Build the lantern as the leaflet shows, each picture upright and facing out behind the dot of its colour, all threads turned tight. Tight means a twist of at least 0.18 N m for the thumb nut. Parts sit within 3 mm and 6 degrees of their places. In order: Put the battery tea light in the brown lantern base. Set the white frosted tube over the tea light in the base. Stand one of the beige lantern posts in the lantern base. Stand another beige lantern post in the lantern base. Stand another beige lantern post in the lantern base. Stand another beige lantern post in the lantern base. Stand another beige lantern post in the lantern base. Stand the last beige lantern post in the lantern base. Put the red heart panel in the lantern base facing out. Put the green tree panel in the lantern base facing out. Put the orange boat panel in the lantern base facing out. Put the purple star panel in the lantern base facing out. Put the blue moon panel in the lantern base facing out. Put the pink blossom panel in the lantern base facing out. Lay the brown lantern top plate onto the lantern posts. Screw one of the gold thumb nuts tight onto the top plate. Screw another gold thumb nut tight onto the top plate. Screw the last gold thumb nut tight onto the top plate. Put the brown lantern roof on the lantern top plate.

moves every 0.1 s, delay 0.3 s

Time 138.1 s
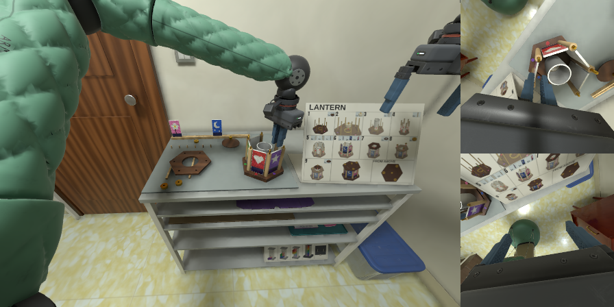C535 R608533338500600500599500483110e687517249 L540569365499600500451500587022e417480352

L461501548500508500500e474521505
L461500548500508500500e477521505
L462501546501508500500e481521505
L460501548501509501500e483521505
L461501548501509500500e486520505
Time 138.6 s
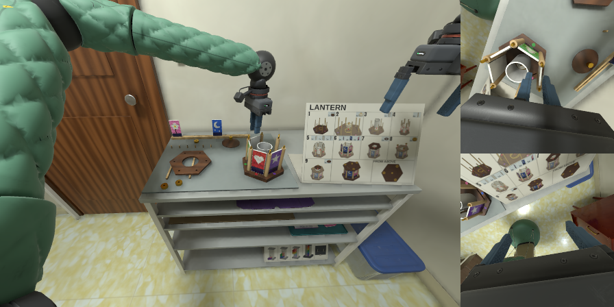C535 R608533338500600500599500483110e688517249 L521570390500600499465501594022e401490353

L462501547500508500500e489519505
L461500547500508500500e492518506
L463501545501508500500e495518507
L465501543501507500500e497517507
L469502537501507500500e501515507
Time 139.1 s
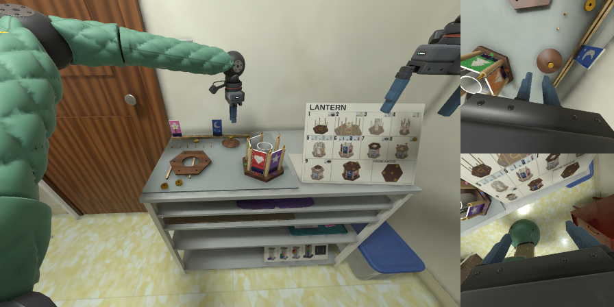C535 R609532338500600500599500483110e688517249 L500570417500600499480501598022e390499354

L477507527501506500500
L485513517501505501500
L492513509
L497509502500502500500
L498503500
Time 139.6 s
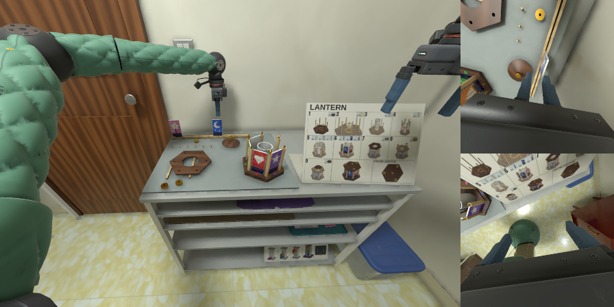C535 R609532337500600500599500483110e688518248 L484574437500600500493500600022e387506356

L499500499
hold
hold
hold
hold
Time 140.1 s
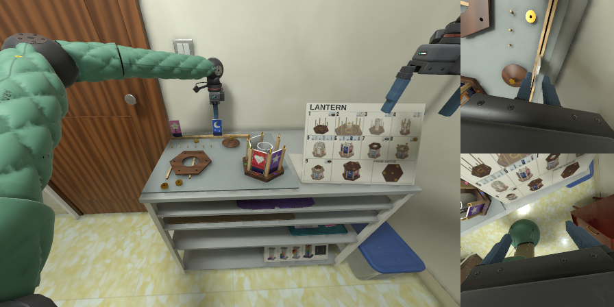C535 R609532337500600500599500483110e688518248 L483577439500600500496500600022e387507356

L499503499
L500508499
L499513499
L499516499e506508506
L499514499
L500508499
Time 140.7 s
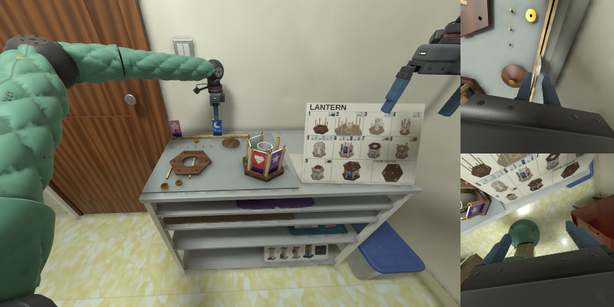C535 R609532337500600500599500483110e688518248 L484580439500600500496500600022e387509357

L499503499
hold
hold
hold
L499499499501500500478
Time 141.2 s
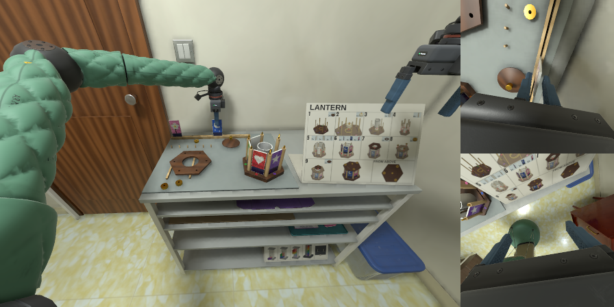C535 R609533337500600500599500483110e688518248 L484586439500600500496500600022e387511358

hold
hold
hold
L499497498
L499491498
L499482498
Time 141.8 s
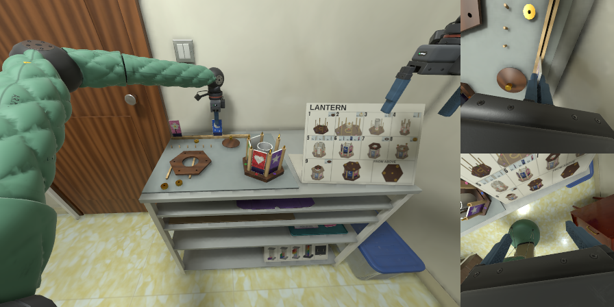C535 R609533337500600500599500483110e688518248 L484586439500600501496499600003e387510357

L499469498e508492501
L499460498e509487499
L499450499499496500500e510484498
L500444498499491500500e512481497
L507446492500482500500e514477495
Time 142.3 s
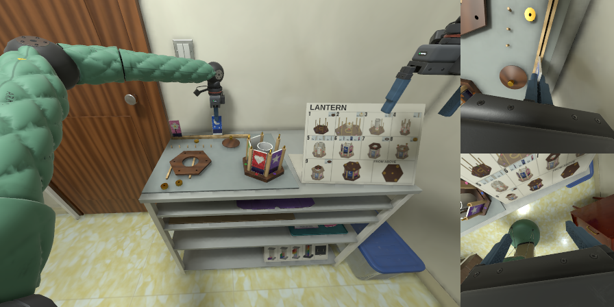C535 R609533337500600500599500483110e688518248 L484574438500600500496499600003e387506355

L517454483501475500500e517476495
L530470471500473500500e519479497
L538488462500474500500e521482499
L542497458500475500500e523484500
L542497459500476499500e525484500
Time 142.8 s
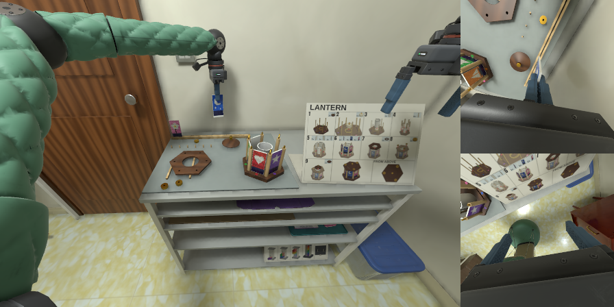C535 R609533337500600500599500483110e688518248 L489550434500600501466499594003e392492351

L542496459499476499500e527483500
L541497458499475499500e529483500
L542497458500475500500e532482498
L542497459500476500500e535482497
L542496459500476499500e536481496
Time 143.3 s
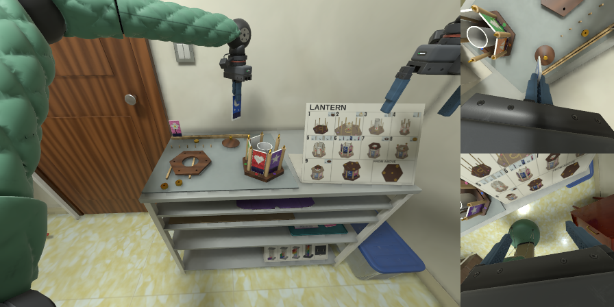C535 R609533338500600500599500483110e688517249 L513549411500600500427500568003e404480348

L541496459500475499500e538481494
L539496461500477499500e538482494
L535497465500480499500e536485494
L530497470499482500500e533488494
L524499475499485500500e529492496
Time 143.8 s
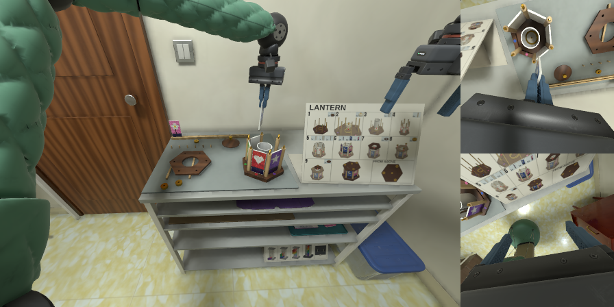C535 R608533338500600500599500483110e687517249 L538548387500600500403499524003e421467343

L515506484500489499500
L505512493500493499500
L500512497500496500500
L499507499
L499502499
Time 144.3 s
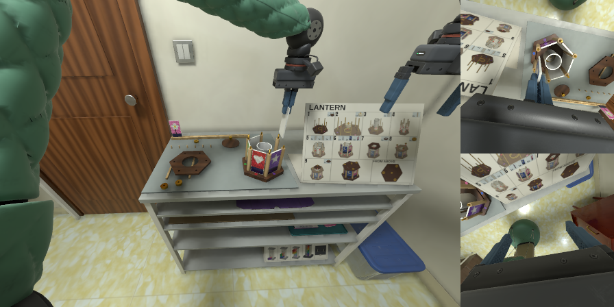C535 R608533338500600500599500483110e687517249 L549550377500600500400500500003e431462340

hold
hold
hold
hold
L499501500
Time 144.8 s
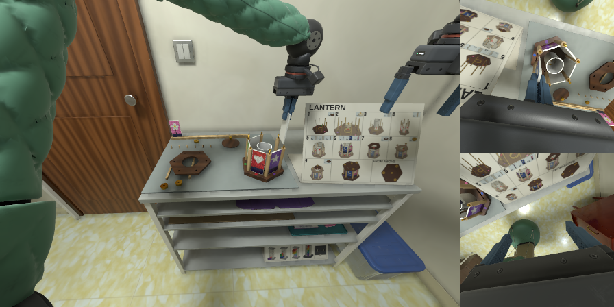C535 R608533338500600500599500483110e687517249 L550553376500600500400500497003e432462340

L499505500
L499511499e507507507
L499518499e508509508
L499528499e510513512
L498536499e511516515
L499537499e512516515
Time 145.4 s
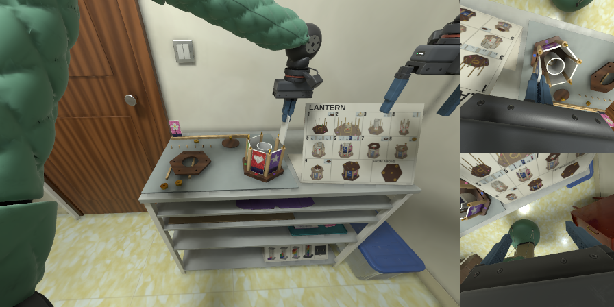C535 R608533338500600500599500483110e687517249 L550557376500600500400500497003e433464342

L499533499e512516514
L499524499e510513511
L499517499e508511509
L499511498e507510508
L499507499e506509507
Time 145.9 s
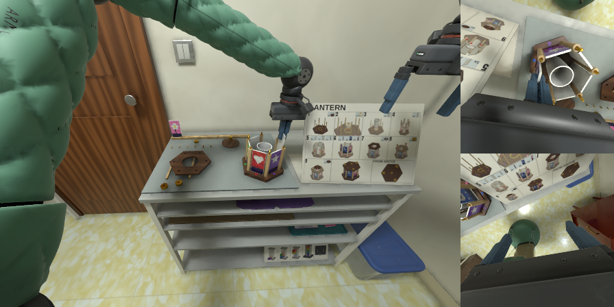C535 R608533338500600500599500483110e687517249 L549576376499600500400499497003e437469347

L498505500e506508506
L498505499e506507506
L499505499e506507506
L499505499e507508506
L499503499e506507505
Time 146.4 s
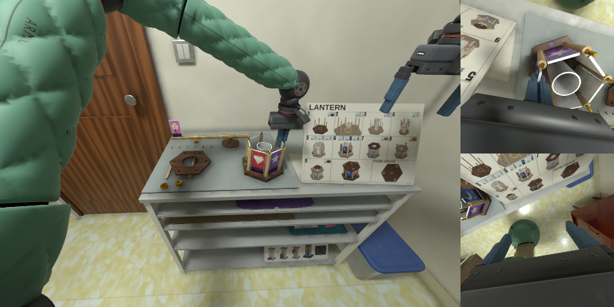C535 R608533338500600500599500483110e687517249 L549582376500600500400500497003e438471348

Le505506504
hold
hold
L499498499500500500510
L499498499500500500505
hold
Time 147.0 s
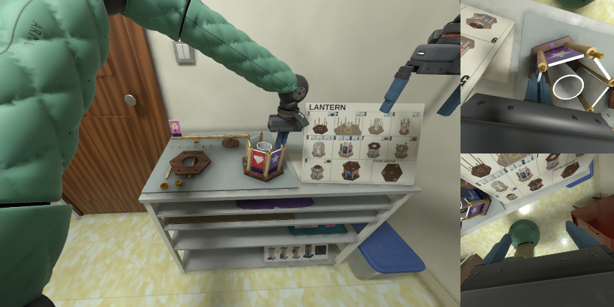C535 R608533338500600500599500483110e687517249 L550584376500600500400500497003e439472349

hold
hold
hold
hold
hold
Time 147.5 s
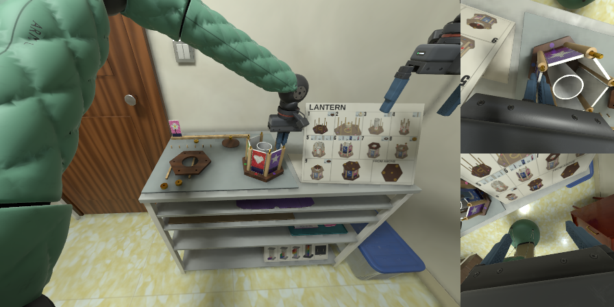C535 R608533338500600500599500483110e687517249 L550583376500600500400500497006e439472349

hold
L499492499
L499485499
L498480500
L498478500e500497498
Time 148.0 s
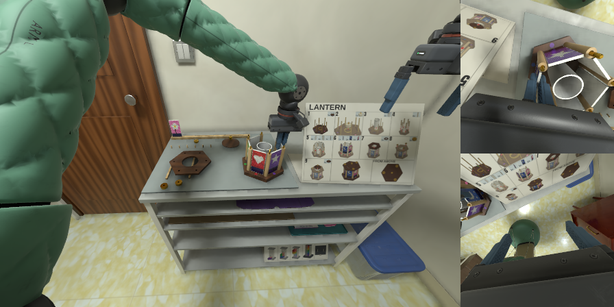C535 R608533338500600500599500483110e687517249 L550581376500600500400500497006e438471348

L499481499e502497498
L500487499e503500501
L499494499e504504503
Le504505504
hold
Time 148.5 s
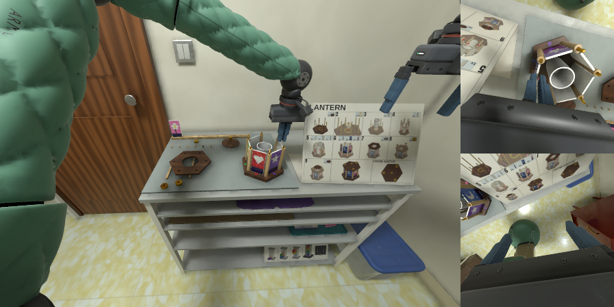C535 R608533338500600500599500483110e687517249 L550573376500600500400500497006e436468346

hold
hold
L497491501500504500516
L492485503500507500500
L475488511500511499500e478508505
